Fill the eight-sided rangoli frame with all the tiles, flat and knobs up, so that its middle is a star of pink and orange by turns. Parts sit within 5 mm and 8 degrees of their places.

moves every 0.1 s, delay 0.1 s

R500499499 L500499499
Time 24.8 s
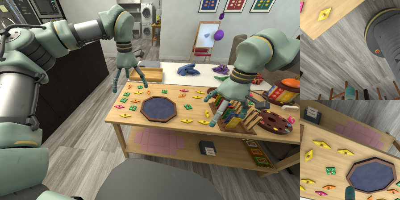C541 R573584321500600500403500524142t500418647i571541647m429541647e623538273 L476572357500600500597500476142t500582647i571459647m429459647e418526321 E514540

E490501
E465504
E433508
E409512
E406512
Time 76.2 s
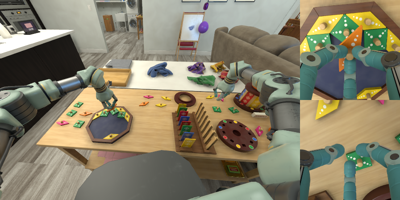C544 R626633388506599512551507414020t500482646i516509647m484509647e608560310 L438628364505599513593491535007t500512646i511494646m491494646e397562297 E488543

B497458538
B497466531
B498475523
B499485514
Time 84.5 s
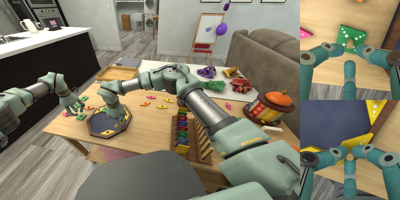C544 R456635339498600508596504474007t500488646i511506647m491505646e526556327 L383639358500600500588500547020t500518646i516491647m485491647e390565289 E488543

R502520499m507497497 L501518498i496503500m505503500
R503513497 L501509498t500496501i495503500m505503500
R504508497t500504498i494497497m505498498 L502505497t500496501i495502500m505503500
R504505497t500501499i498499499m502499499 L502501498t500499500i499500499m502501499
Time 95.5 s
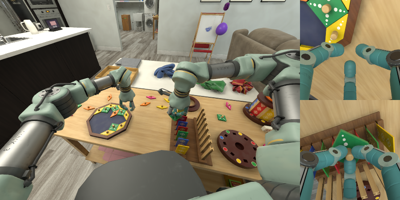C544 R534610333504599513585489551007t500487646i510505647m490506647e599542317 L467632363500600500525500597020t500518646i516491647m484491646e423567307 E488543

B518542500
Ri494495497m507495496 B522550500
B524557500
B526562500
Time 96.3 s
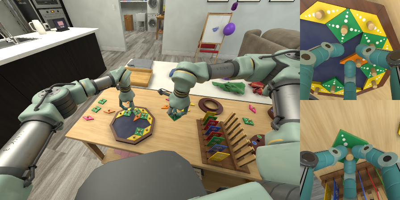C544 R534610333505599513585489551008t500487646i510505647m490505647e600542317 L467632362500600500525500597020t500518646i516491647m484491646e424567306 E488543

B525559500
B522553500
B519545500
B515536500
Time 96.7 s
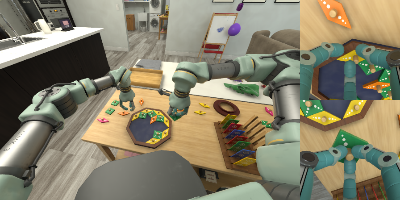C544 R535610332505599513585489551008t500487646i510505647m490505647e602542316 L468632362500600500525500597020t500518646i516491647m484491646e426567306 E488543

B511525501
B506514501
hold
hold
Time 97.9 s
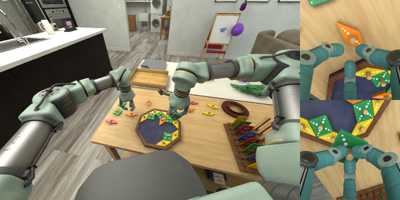C544 R535610333505599513585489551008t500487646i510505647m490505647e601542316 L468632362500600500525500597020t500518646i516491647m484491646e425567306 E488543

R500518500
R502534501
R503545502
R504546502
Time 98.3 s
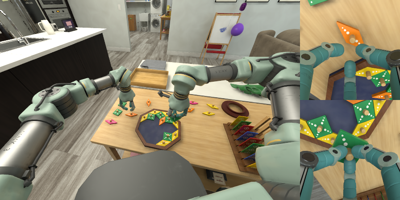C544 R535613333505599513585489551008t500487646i510505647m490505647e601544317 L468632362500600500525500597020t500518646i516491647m484491646e425567307 E488543

R503539501
R501525500
R500512499
hold
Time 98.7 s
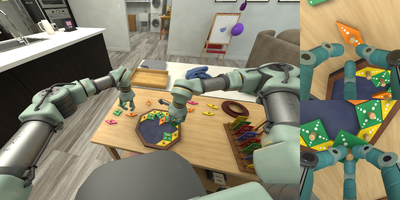C544 R536627334505599513585489551008t500487646i510505647m490505647e601552318 L468632362500600500525500597020t500518646i516491647m484491646e424567306 E488543

hold
hold
R500513499500500499500 L501512500
R501526499500499497500 L503524501
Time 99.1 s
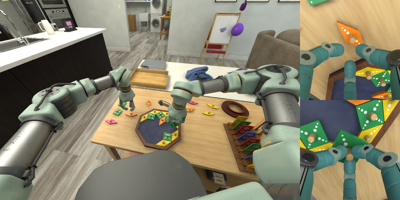C544 R536628334505599513585489551008t500487646i510505647m490505647e601553318 L468632362500600500525500597020t500518646i516491647m484491646e424567306 E488543

R501535499 L504534501
R500534500 L502534501t500496500i496503500m503502500
R499527499 L500527500i495503500m504502500
R500520499500500500500 L500519499t500496500m504502500
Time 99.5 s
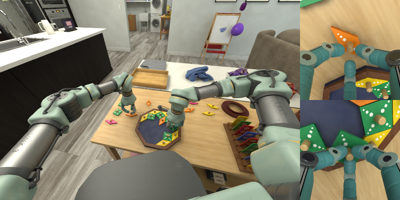C544 R536638334507599513585487552008t500487646i510505647m490505647e599558320 L469642363500600500525500597017t500516646i514492647m485492647e427572306 E488543

R501513498 L500510498t500496500i495503499m504502500
R502508498t500505497i495497497m505496497 L500505498t500496500i495503499m504502500
R502505498t500502499i498499499m501499499 Lt500498500i499500500m502501500
Rt500500499i500501500m499501501 Lt500498498i496502497m505503497
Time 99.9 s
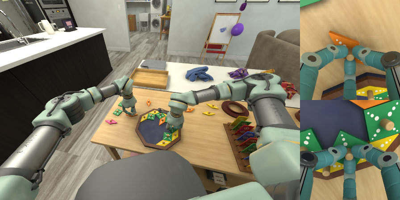C544 R536643334507599513585487552008t500486646i510504647m491505646e598561320 L469646363500600500525500597009t500512647i510494647m488493647e428575306 E488543

Rt500499500i502502500m497502501 Lt500495497i492504495m508505495
Rt500497500i503502500m496503501 Lt500496498i494503497m505503497
Rt500498500 L499499499i495502498
Rm496503501
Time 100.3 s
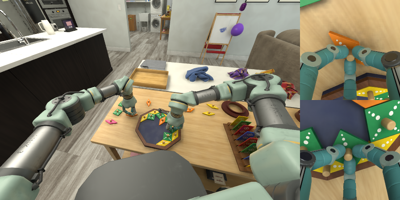C544 R537643334507599513585487552011t500484646i512506646m490505646e599562320 L469646363500600500525500597008t500512646i510495646m489494646e428575307 E488543

Rm495503501
Ri502502501m495503502
Rt500499501i497499501m501500502
R498499498i496499500
R497497498i495498500m502499501
R496497498i495498500m504498501
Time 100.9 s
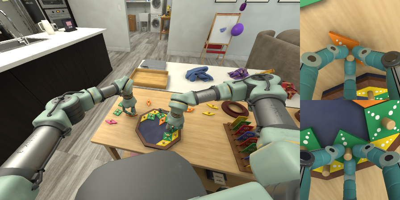C544 R537643334507599513585487552012t500482647i511505647m490505646e599562320 L469646363500600500525500597008t500512646i510494646m489494647e428575307 E488543

R497498498i499500500
Rt500504499i497498498m502499499
Rt500507497i493496495m505497495 Lt500496498i494504497m507504496
Rm505497496 Li495503498m506504497
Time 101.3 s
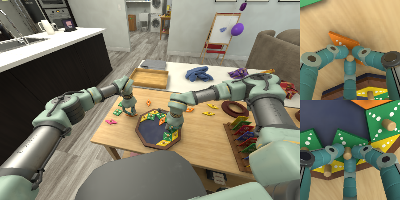C544 R536643333507599513585487551009t500482647i509505647m492504647e598562320 L469646363500600500525500597008t500512646i510494646m489494647e428575306 E488543

Rt500506497i493495496 Lt500497499i496503498m505503497
Rt500506498m506497497
hold
R499497499 L500498499
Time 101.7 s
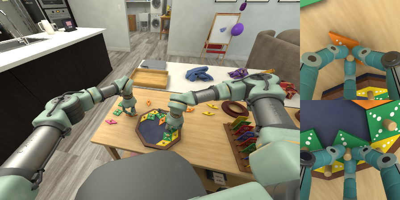C544 R536643333507599513585487552007t500484646i507505646m492505646e598562320 L469646363500600500525500597008t500512646i510495647m489494646e428575306 E488543

R499493499 L500493499
R499485499 L500486499
R499473499t500507497i493494496m506496497 L499473498
R499464499 L500464495500501500500
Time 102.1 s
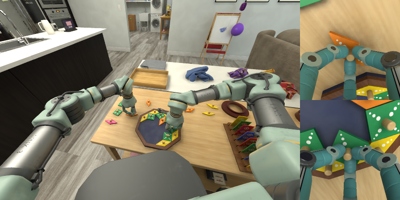C544 R536642333507599513585487552007t500484647i507505646m492505646e598561320 L469645363500600500525500597008t500512646i510495647m489494646e428574306 E488543

R500467499499500501500 L507462479500507500500
R500476500498501503500 L516466462500514500500
R500486500497501504500 L522475445500521500500
R500491500496501504500 L526483437500524500500
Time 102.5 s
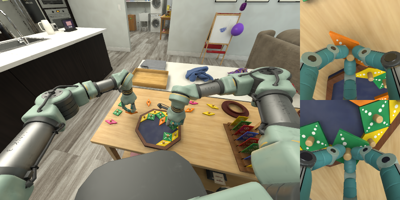C544 R536632333506599512585489552007t500484647i507505647m492505646e599555319 L471635359500600500530500595008t500512647i510495647m489494646e424568306 E488543

R500492500496501504500 L527488433500525500500t500495497i494502497m506504497e484498495
R500493500496501505500 L527491432499526500500i493503497e491500497
R500493500496501505500 L527492432499526500500t500495497m507505496e497501499
R500494500497501505500 L527493434499525500500e502498501
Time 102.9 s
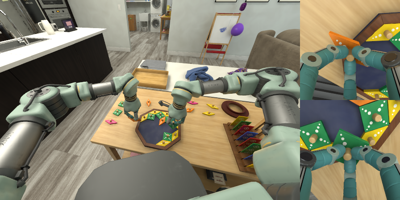C544 R536630334502600508586495551007t500484647i507505647m492505646e602555318 L479630340500600501553499585008t500512646i510494646m489494646e418566305 E488543

R500494500497500504500 L523494442499522500500t500496498i495503497m506504497
R499495500498500503500 L519496453499518499500t500495498i494503497m507504496
R499495500 L511497469
R499497500499500501500 Lt500497499i496502498m505503498
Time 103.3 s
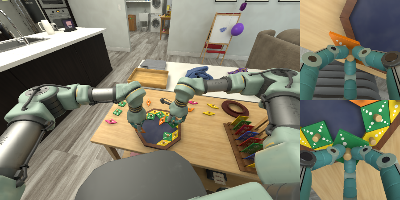C544 R536628334497600504586501551007t500484647i507505647m492505646e604555316 L486628322500600500572500569008t500512646i509495646m489494646e418564305 E488543

L501499493500502500500
hold
L500499499t500496498
hold
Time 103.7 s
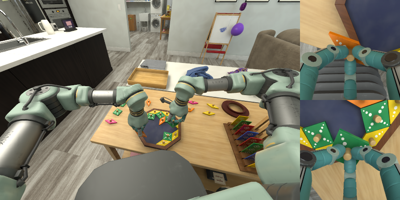C544 R536628334496600504586502551007t500484647i507505647m492505646e605555316 L488628318500600500576500565008t500512646i509495647m489494647e419564305 E488543

hold
hold
R502514499500501500500
R504528499499502500500
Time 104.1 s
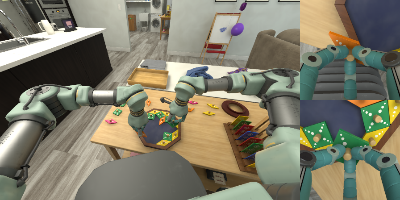C544 R536628334496600503586502550007t500484647i507505647m492505646e605555316 L488628318500600500576500565008t500512646i509495647m489494647e419564305 E488543

R504538499
R503536499499502501500
R501528499
R500521499
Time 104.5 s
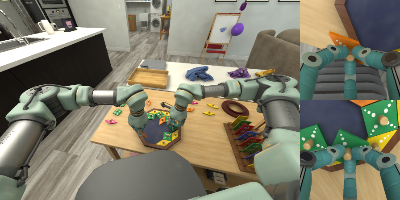C544 R537638334495600502587503549007t500484647i507505647m492505646e605561316 L488628318500600500576500565008t500512646i509495647m489494647e419564305 E488543

R501513498t500508496i494494496m506497497
R502508498t500506497i495495497m505498498
R502504498t500502499i498498499m502499499
R501502499t500499500i501500500m499500500 Lm506503497
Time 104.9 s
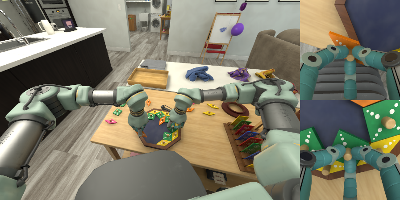C544 R537643334495600502587503548007t500484647i508505647m493505646e605564316 L488628318500600500576500565008t500512646i509495647m489494647e419564305 E488543

R501501499t500498500i502501500m498501500
Rt500498500i503502500m497502500
Rt500498500i502502500
hold
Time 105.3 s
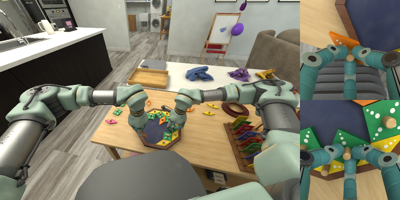C544 R538643334495600502587503548011t500481647i509506646m491505646e606564315 L488628318500600500576500565008t500512646i510494647m489494647e419564305 E488543

Rm498501500
Ri502502501m497501501
R499499499t500499500 L500498499
R499494499 L504498500
R499487499t500497500i504503501m496502501 L509497502
R499474499t500498500 L516497505
R503464501500501499500t500502500i504502500m496502500 L522496508
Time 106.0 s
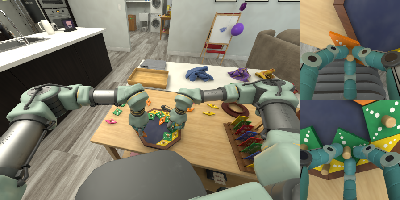C544 R538643334495600502587503548016t500479647i511508647m488507646e606564315 L489628319500600500576500565008t500512646i510494647m489494647e420564306 E488543

R518465509500505499500 L527496510
R536472520500510499500 L529496510
R552482530500515499500i501500500 L529497510
R560488535499517499500e528490476 L529497510
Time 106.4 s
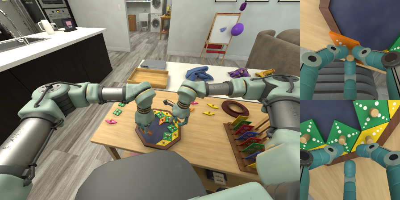C544 R540634336496600503588503547020t500481647i515510647m485508646e609559313 L495627321500600500576500565008t500512646i510494647m489494647e428563308 E488543

R563492537499518499500 L529498510
R563493537499518499500 L528498511
R563495537500518499500 L528499511
R564495537500519499500 L529499510
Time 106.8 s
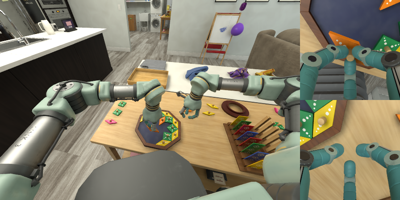C544 R557631346497600502595503530021t500481647i515510647m484509646e617556306 L504627325500600500576500565008t500512646i510494647m489494647e437563309 E488543

R564496537500519499500 L529500510
R564496537500519499500 L529500510
R564498537500518498500 L529501510i497503498
R564499536500518498500 L528501510
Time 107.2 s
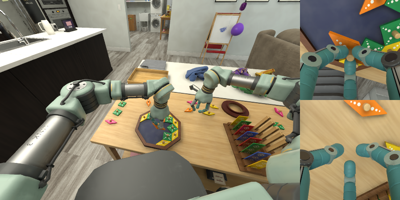C544 R577630358498600502599502511021t500481647i515510647m484509646e621557302 L513627328500600500576500565008t500512646i510494647m489494647e446563310 E488543

R564500537501518498500 L524501509
R564501537501518498500 L519501507
R564502537501518499500 L512500504
R562502535501518498500
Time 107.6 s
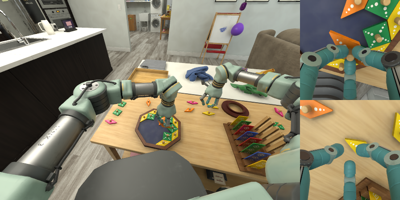C544 R597630369499600502600501492021t500481647i515510647m484509646e619557303 L521628331500600500576500565008t500512646i510495647m489494646e455563309 E488543

R554502531501516499500
R543501524501513499500
R527500515501508499500
hold
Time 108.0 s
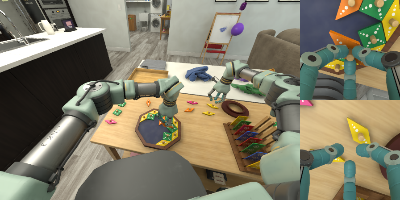C544 R615632380500600502596500474021t500481647i515510647m484509646e612560310 L523628332500600500576500565008t500512646i510495647m489494646e457563309 E488543

hold
hold
hold
hold
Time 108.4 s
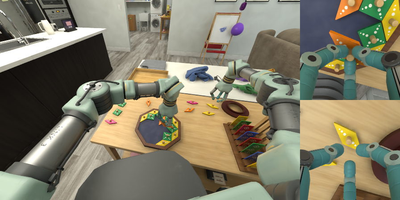C544 R621632384501600502595500469021t500481647i515510647m484509646e609561313 L524628332500600500576500565008t500512646i510495647m489494646e457563309 E488543

hold
hold
Li496501498m506504496
R498498497
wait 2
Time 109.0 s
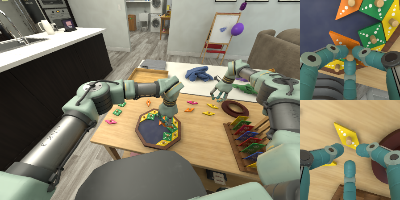C544 R620632384501600503595500469021t500481647i515510647m484509646e609561313 L523628332500600500576500565008t500512646i510494646m489494646e457563309 E488543

hold
R499511497 L499512498
R499523496 L499525498500499500500e503522498
R499533496 L498534498e505527498
R499533497t500504500i496497500m503498500 L499534499e505527497
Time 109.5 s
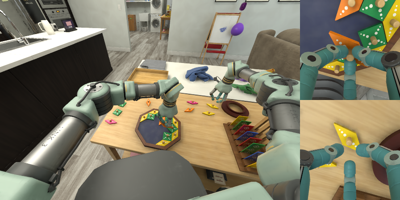C544 R620633383501600503595500469021t500481647i515510647m484509646e609563313 L523629332500600500576500565008t500512646i510494646m489494646e457565309 E488543

R498526497t500505500i495497500m504498500 L499527499e504521497
R498518497t500505500i495497500m504498500 L500521498e504518497
R499510497t500505500i495497500m504498500 L501513497
Rt500505500i495497500m504498500 L503508496t500498499i497502499m504502498
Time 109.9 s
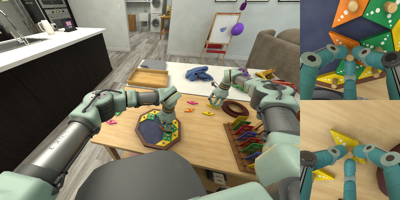C544 R620644383501600502595500469012t500486647i511507647m487507646e607568313 L523641332500600500575500566008t500512646i510494646m489494646e458572308 E488543

Rt500501500i498499499m501500500 L503504496t500499500i499501500m501501500
Rt500503498i494496496m505497497 L502502497t500501500i501500500m499500500
Rt500506496i491495494m508495495 Lt500502500i502499500m498499500
Ri492495495 Lt500502499
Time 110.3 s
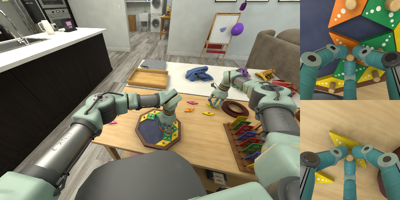C544 R620646383501600503595500469009t500488647i510506647m488506647e607569314 L524643332500600500575500566010t500513646i511494647m488493647e459574308 E488543

Lt500502500i501499500
Ri493496496m507497496 Li502498500
hold
Lm499499500
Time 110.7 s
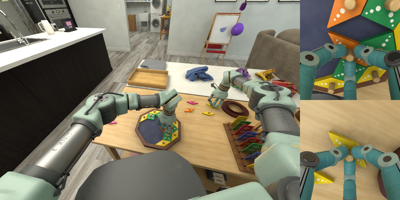C544 R620646383501600503595500469007t500488646i509505647m489506646e607569314 L524643331500600500575500566014t500515646i513493647m487493646e459574308 E488543

Lt500501500
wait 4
R499492497 L498493499
R499485497 L499485499t500502500i502499499m498499500
R499472498 L499472499
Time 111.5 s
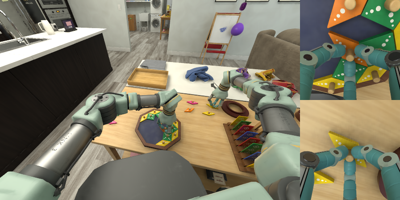C544 R620646383501600503595500469007t500488646i509505647m489506646e607569314 L524643331500600500575500566016t500516646i514492647m486492646e459574308 E488543

R496463497500501500500 L497464499i502499500
R481463491500503500500 L488467503
R463468484500506500500 L476477508500499500500
R445477478500509500500 L465487514
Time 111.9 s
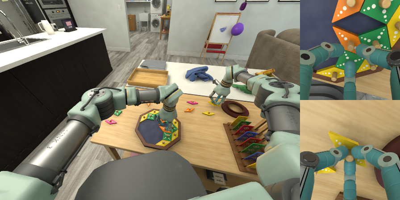C544 R619637383501600503595500468007t500488646i509505647m489506646e609564312 L524635332500600500575500566020t500518646i516491646m484491646e457568308 E488543

R434484474500511500500 L458491517
R427490471499512500500 L454493519500499500500
R425493470499512500500 L453494520
R424494469499512500500t500505498i492497496m507495496 L453495520500499500500
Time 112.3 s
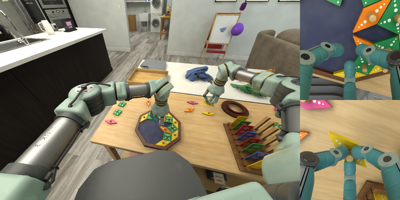C544 R605632377502600503592500460007t500488646i509505647m489506646e616559307 L514632336500600500575500566020t500518646i516491646m484491646e448565309 E488543

R424494469500512501500 L453495520500499500500
R423493469500513501500 L453495520
R423493470500513501500 L452495520500499500500
R423494470500513500500e475498521 L452496520
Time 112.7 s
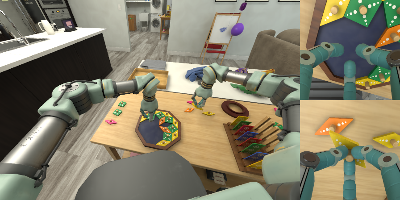C544 R582631369502600502586499449008t500488646i509506647m489506646e615558307 L500630342500600500574500567020t500518646i516491646m484491646e437563309 E488543

R423494470499513500500 L452497520500498500500
R424495470499513500500 L452498520
R424494470500513501500 L452498520
R424495470500513501500 L453499520
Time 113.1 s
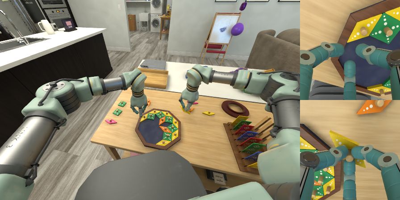C544 R556628359502600501577499437008t500488646i509506647m489506646e608557313 L484629350500600500573500568020t500518646i516491646m484491646e428562308 E488543

R424496469500512501500 L453500519
R423497470500512500500 L453501520501499500500
R423498470500512500500 L452501520
R423498470500513500500 L452502520500498500500
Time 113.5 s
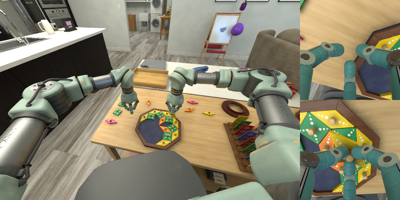C544 R533627350502600501568500427008t500488646i509506647m489506646e596558321 L470629356500600500573500569020t500518646i516491646m484491646e421561306 E488543

R424499470500513501500 L452502519
R424499470500513501500m508497496 L453502519
R424499470500513501500 L453503519
R430499472499512500500 L457503517501499500500
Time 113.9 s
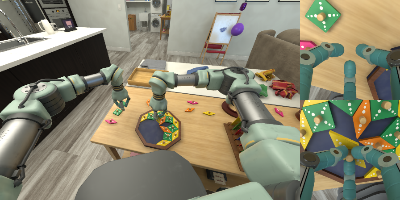C544 R513627342502600501559500420008t500488646i509506647m489506646e578560329 L458630362500600500572500570020t500518646i516491646m484491646e417561304 E488543

R441499476499510500500 L464503515
R459499483 L475501510
R477499490
L495499501500500501500
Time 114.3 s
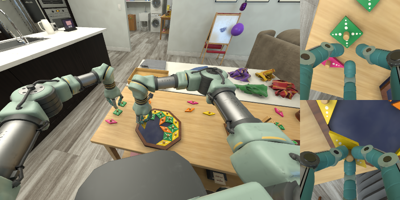C544 R491627334502600500548499413007t500488646i509506647m489506646e560562332 L445631368501600500571500571020t500518646i516491646m484491646e416562304 E488543

hold
hold
hold
R500499499501500500500
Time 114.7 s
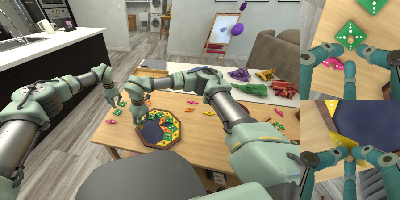C544 R488628333502600500548499412007t500488646i509506647m489506646e557562332 L443632369500600500571500571020t500518646i516491646m484491646e416562304 E488543

hold
L501498498
L502498498
hold
